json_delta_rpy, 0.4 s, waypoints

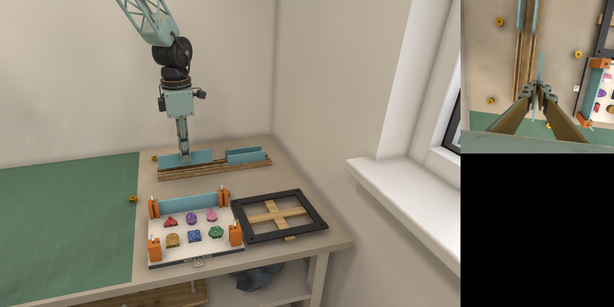R 835 138 901, 2 1 -100, -59 -81 -2, 5. Base. Camera 263 -578 1404, 65 58 -48, 66 -75 -3

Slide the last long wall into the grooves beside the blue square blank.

{"arm": {"position": {"x": -100.1, "y": -127.3, "z": 36.6}, "rotation": {"roll": -0.5, "pitch": 1.3, "yaw": 0.0}, "grip": 0.00}, "base": {"forward": 0.1, "left": 0.0, "turn_left": 0.0}}
